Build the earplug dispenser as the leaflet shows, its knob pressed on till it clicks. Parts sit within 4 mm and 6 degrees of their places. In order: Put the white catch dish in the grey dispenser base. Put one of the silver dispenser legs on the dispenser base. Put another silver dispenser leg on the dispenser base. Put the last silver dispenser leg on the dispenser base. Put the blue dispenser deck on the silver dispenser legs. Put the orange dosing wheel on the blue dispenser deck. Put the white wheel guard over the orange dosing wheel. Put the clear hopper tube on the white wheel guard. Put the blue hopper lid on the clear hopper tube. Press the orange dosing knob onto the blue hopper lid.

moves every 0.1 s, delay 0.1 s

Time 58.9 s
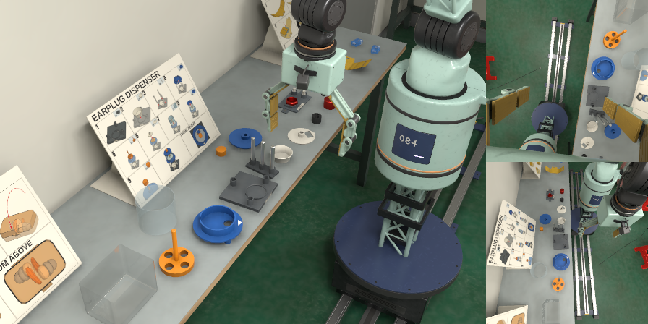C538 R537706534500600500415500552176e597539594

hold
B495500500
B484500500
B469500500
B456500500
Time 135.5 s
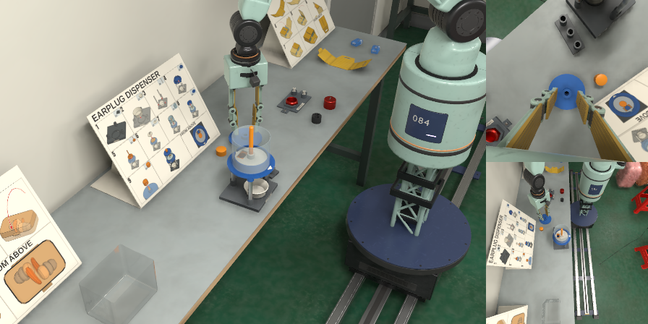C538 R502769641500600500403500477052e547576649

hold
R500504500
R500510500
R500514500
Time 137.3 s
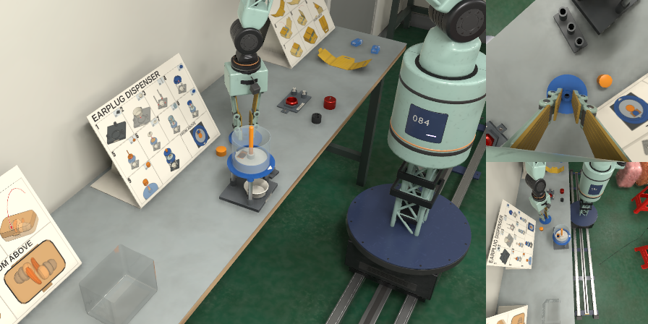C538 R502775641500600500403500477027e543580648

R500468496
R500458492
R501451487
R501451481
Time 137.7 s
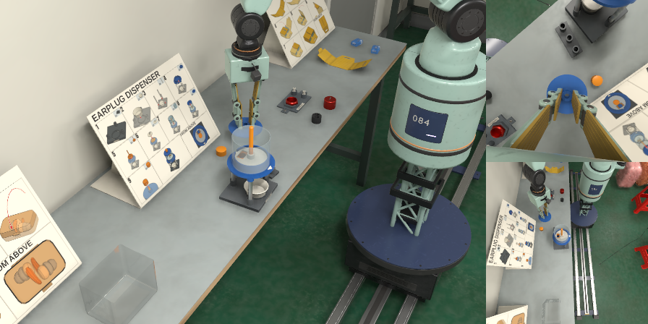C538 R502760638499600500403499477027e551571649

R501453476
R501454473
R502456470
R502458467
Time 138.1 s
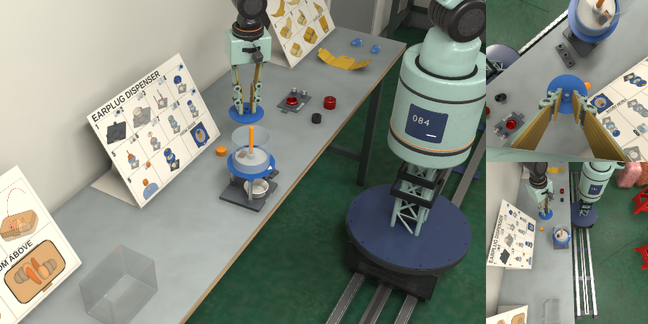C538 R502740628499600501403499477027e566559646

R502461464
R501462462
R502464460
R502466458
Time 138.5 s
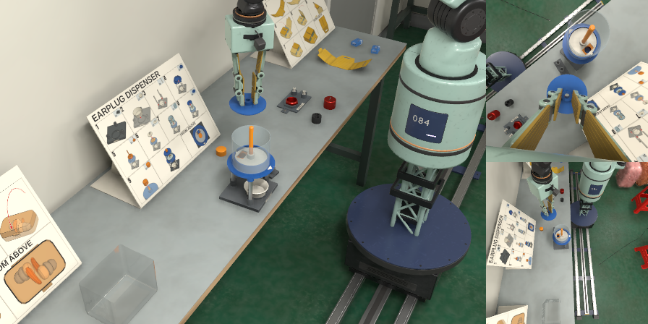C538 R503723613499600501403500477027e577552640

R502469456
R502472454
R502477452
R503482450
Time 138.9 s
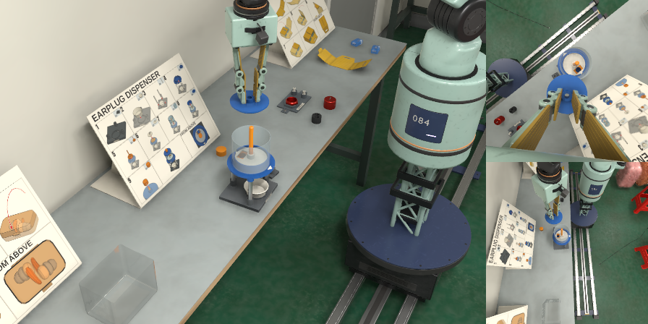C538 R504710595500600501403500477027e585549634

R503496453
R502508458
R500517473
R500517488
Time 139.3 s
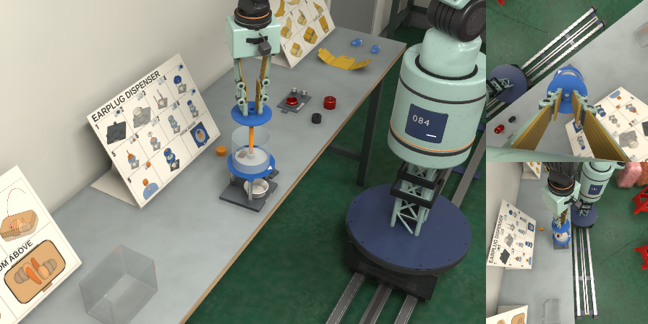C538 R505710576500600502403501477027e585552624

R500510498
R500504500
hold
hold
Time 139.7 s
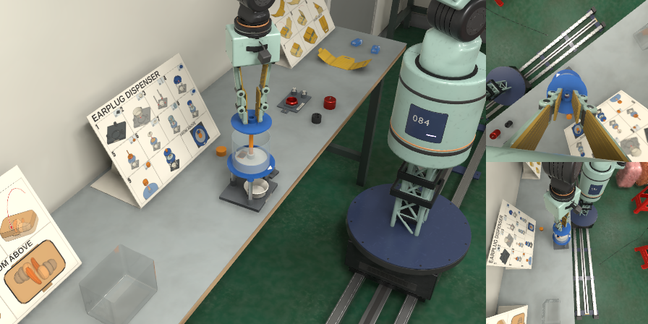C538 R505713575500600500403500477027e583554622

R501504500
R501507500
R500509500
R500508500
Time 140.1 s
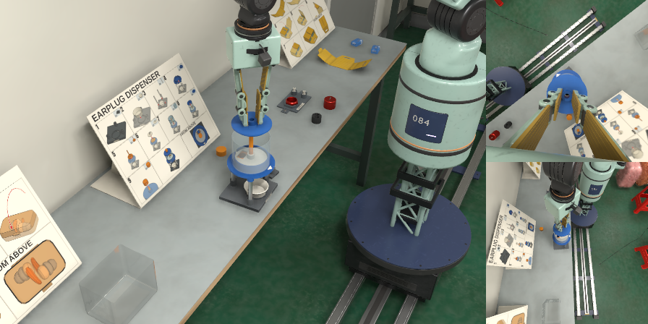C538 R505715575500600500403500477027e582554621

R500512500
R500517500
R499517500
R500513500
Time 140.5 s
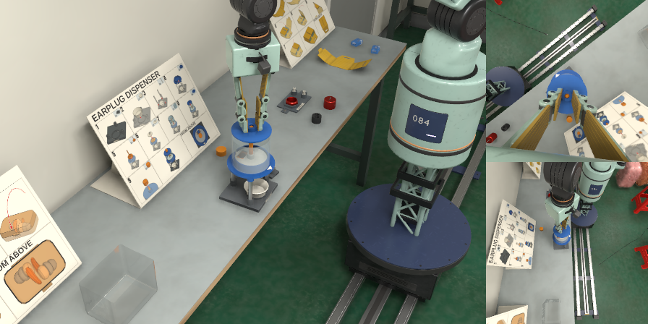C538 R505721575500600500403500477027e580557620

R500509500
R500507500
R501504501
hold
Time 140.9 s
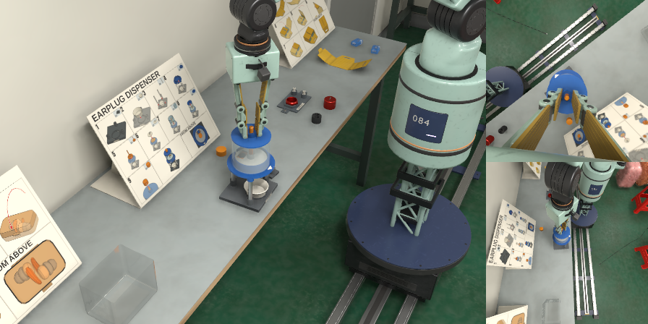C538 R505725575500600500403500477027e578559619

R500501500
hold
hold
hold
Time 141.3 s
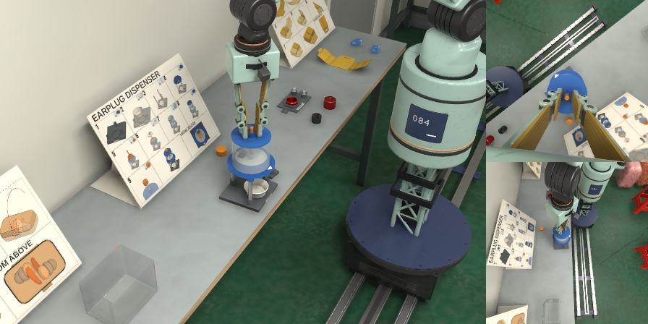C538 R505725575500600500403500477027e578559619

R500501500500500500521
hold
hold
hold
hold
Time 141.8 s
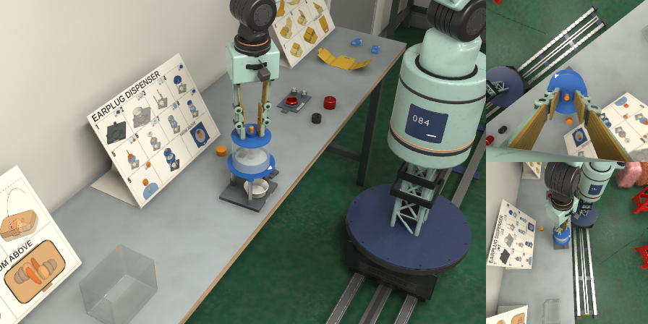C538 R505725575500600500403500477047e578559619

hold
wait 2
R500493500
R500484501500500500508
R499474503
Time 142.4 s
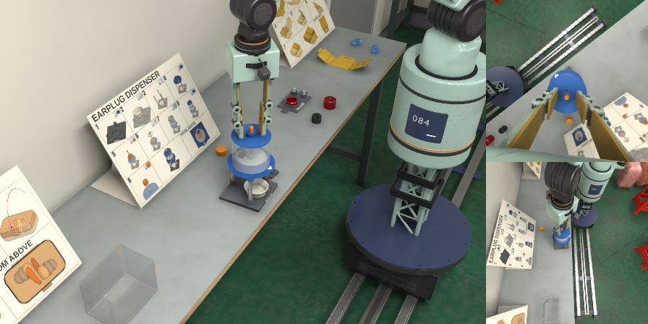C538 R505723575500600500403500477048e578558619

R496471508500499500500
R490484521500497500500
R483501535500496500500
R479518541500495499500
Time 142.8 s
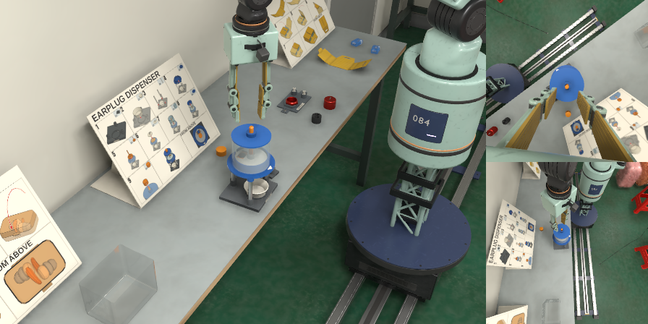C538 R502714581499600500404499474056e582554624

R480526541501494499500
R481531539501494500500
R482533538501495501500
R483535536501495501500
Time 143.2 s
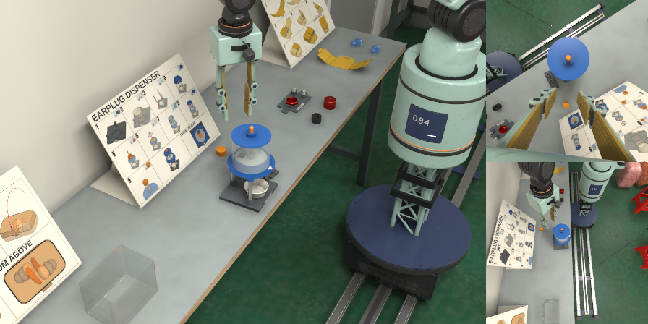C538 R494726598501600499406501466056e572558631

R484537534501494501500
R485540532501494501500
R486542529501494502500
R487544526501494502500
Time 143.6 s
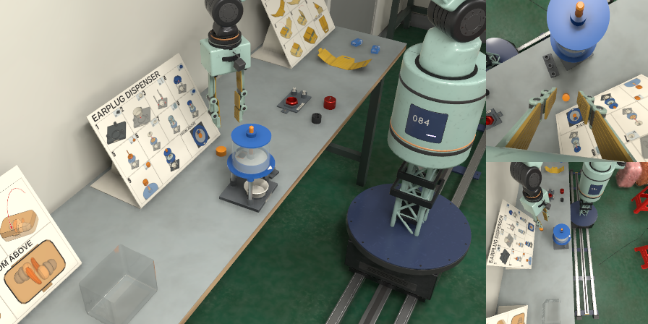C538 R487742612502600499409501458056e560566636

R489546523501495502500
R491547519501495501500
R494544514501495501500
R496535508500496502500
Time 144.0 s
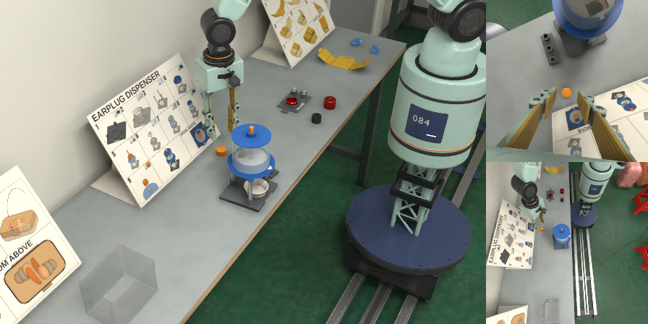C538 R483761621502600500413501451056e547577639

R499522502500498502500
R500510500
hold
hold
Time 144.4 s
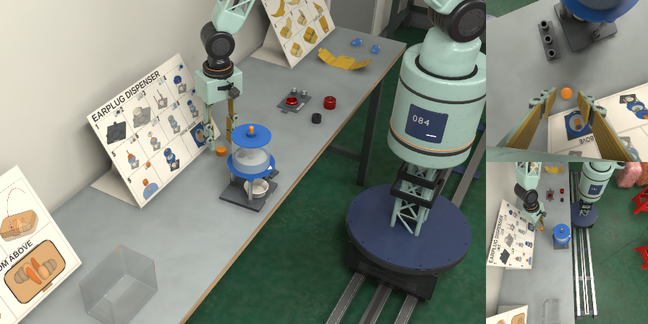C538 R482769623501600500414500449056e541584639

hold
R501504500
R501508500
R500514500
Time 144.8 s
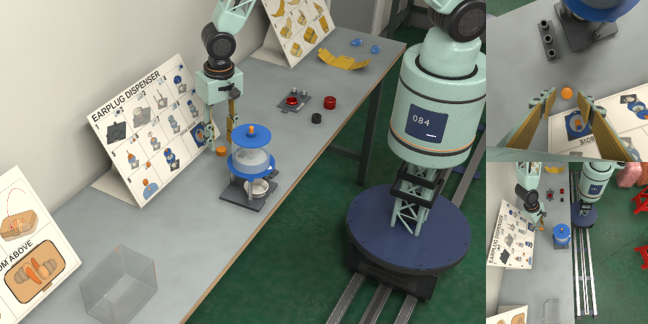C538 R482770623500600500414500449056e541584638

R500516500
R500514500
R500509500
hold
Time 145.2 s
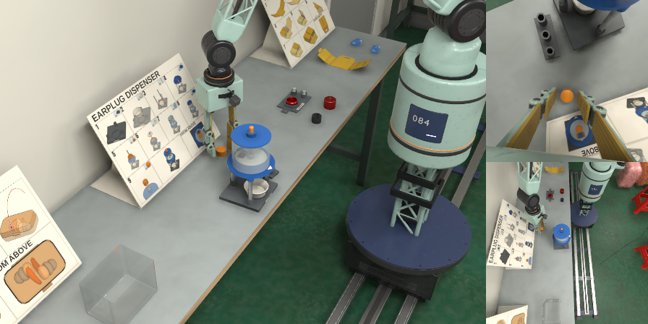C538 R482776623500600500414500449056e538589638

hold
R500500500
R500500500500500500466
hold
R500500500
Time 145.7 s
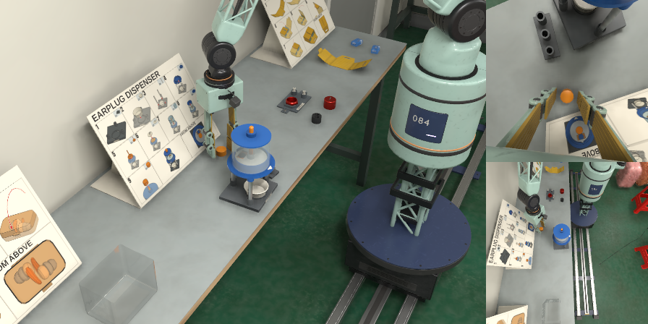C538 R482777623500600500414500449056e538589638

hold
hold
hold
hold
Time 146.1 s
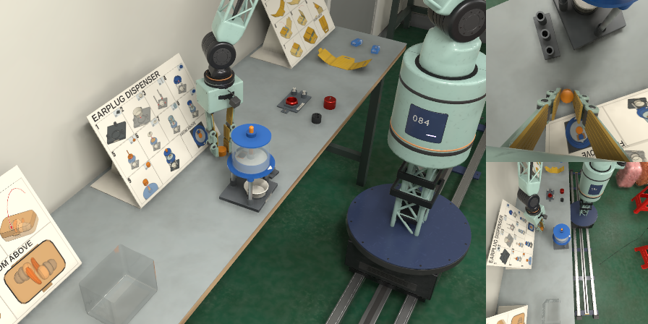C538 R482777623500600500414500449033e538589638

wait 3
R500491500
R500481499
R502464496
R504453492
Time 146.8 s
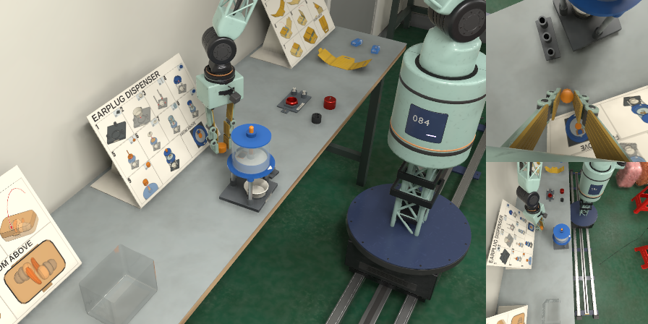C538 R482771622500600500414500449033e540587638

R507446487
R509447482501501499500
R511449477
R513451473
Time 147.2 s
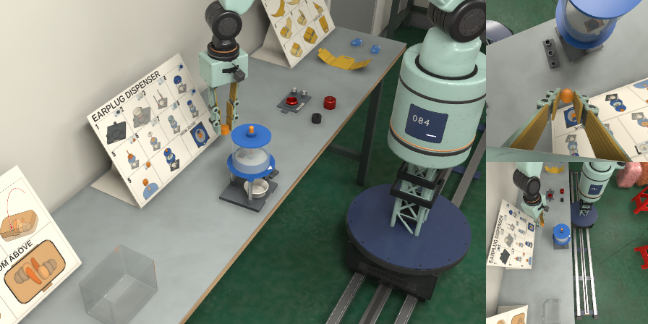C538 R486749616499600500414499450033e553572638

R514453470
R515454467
R516457464499501499500
R518460462
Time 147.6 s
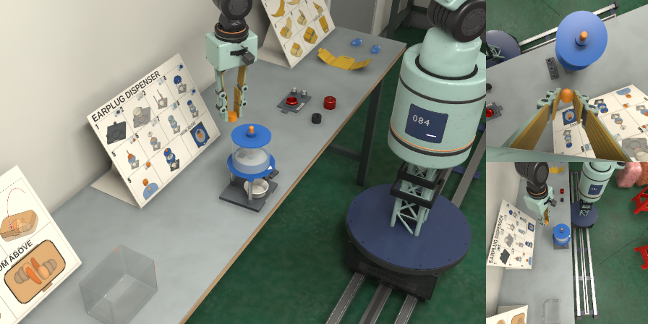C538 R491729603498600501414499450033e567561634

R519464460
R520468458
R521476455500501498500
R521485456
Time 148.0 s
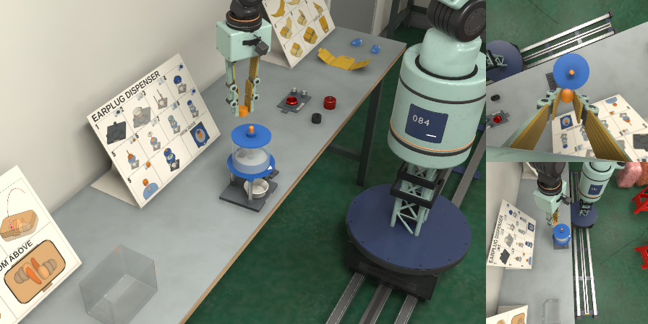C538 R500714586498600501413499451033e579554628

R514501468
R508511483
R502511494
hold
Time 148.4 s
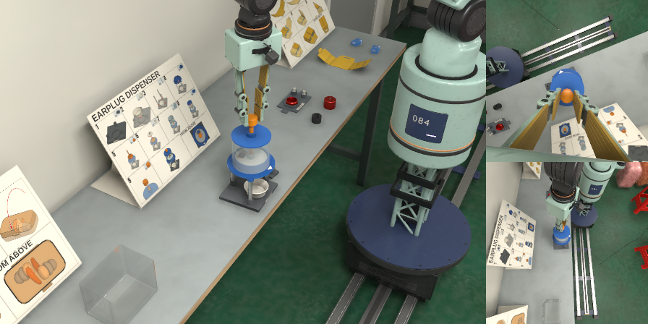C538 R505715575500600501413500451033e583554621

hold
hold
R501503500
R500506500
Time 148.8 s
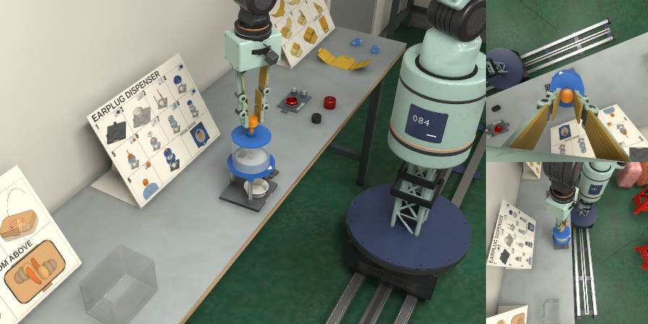C538 R505715575500600500413500451033e582555621

R500508500
R500507500
R500507499
R500507500
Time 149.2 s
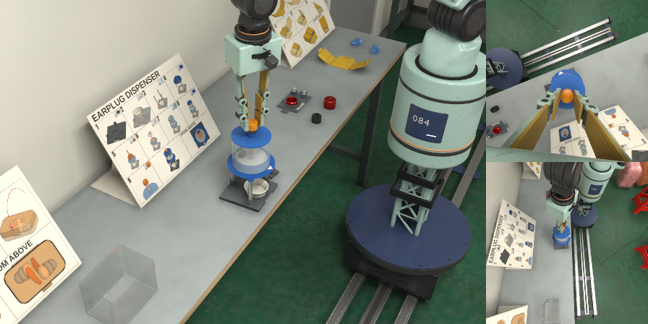C538 R505718575500600500413500451033e581556621

R500507500
R500506500
R500507500
R500509500
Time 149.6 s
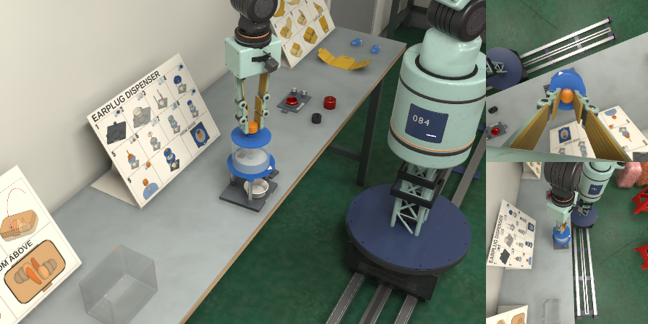C538 R505720575500600500413500451033e580557620

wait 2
R501505500
R501502500
R501499500
R500496500
R500496500
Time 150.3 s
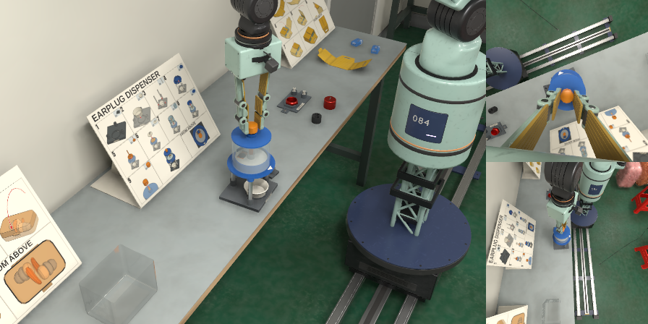C538 R505720575500600500413500451032e580557620

hold
hold
hold
R500501500
R500503500500500500523
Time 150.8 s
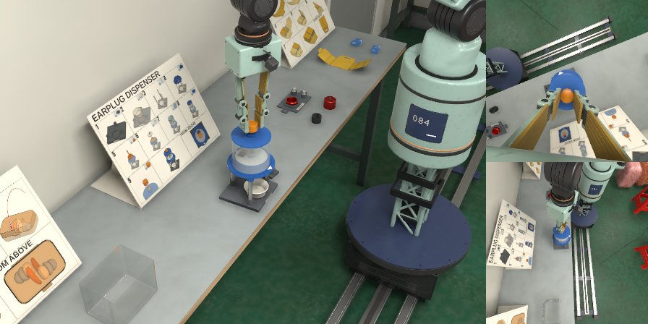C538 R505719575500600500413500451032e580556620

R500503500
hold
hold
hold
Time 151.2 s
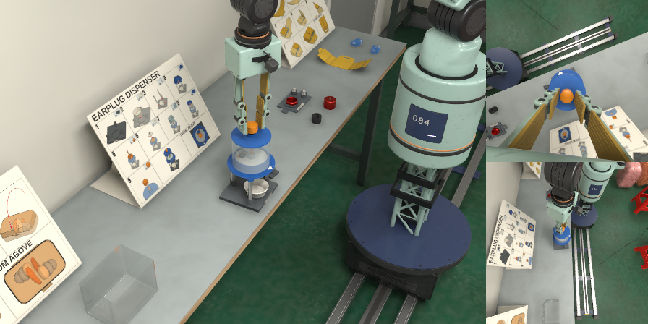C538 R505720575500600500413500451049e580557620

hold
hold
R500494500
R500486500
R500472500
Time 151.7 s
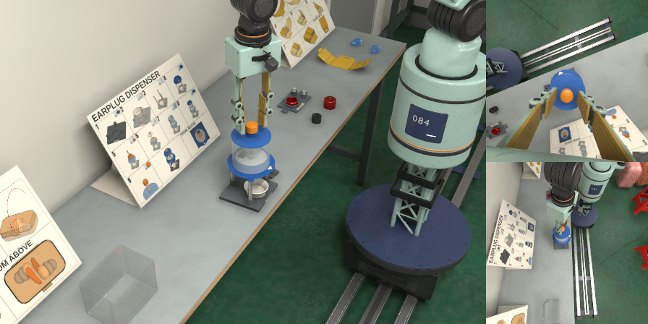C538 R505718575500600500413500451056e580556620

R500462500
R500456500
R500459500
R499469500
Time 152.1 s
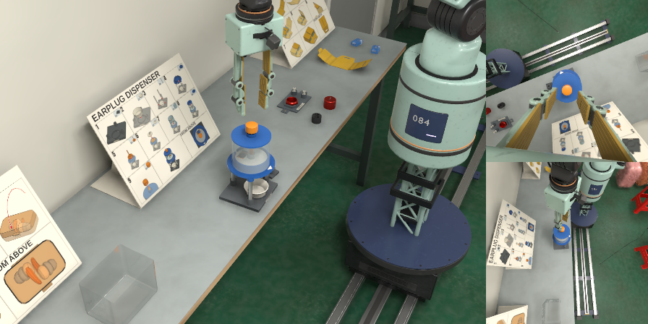C538 R505702575499600500413499451056e587551624

R500480500
R500492500
R500498500
hold
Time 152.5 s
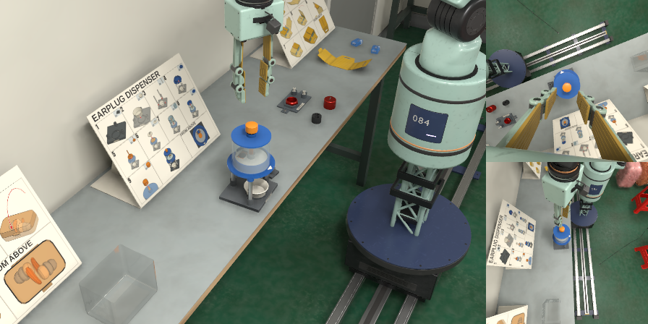C538 R505695575500600500413500451056e591548626

hold
hold
hold
hold
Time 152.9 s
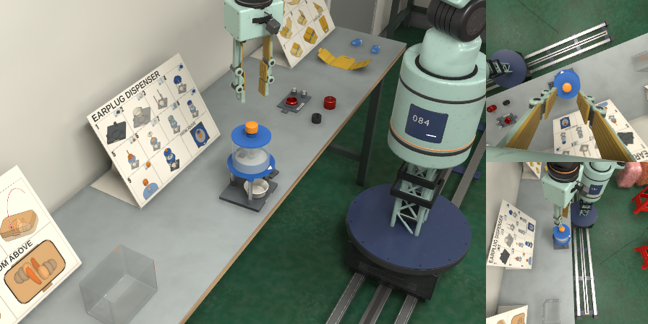C538 R505695575500600500413500451056e591548626

hold
hold
hold
hold
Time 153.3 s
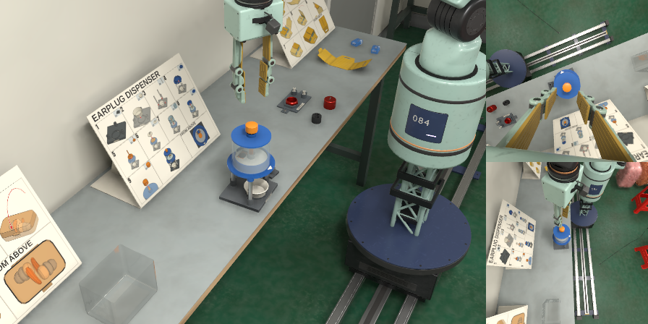C538 R505695575500600500413500451056e591548626

done
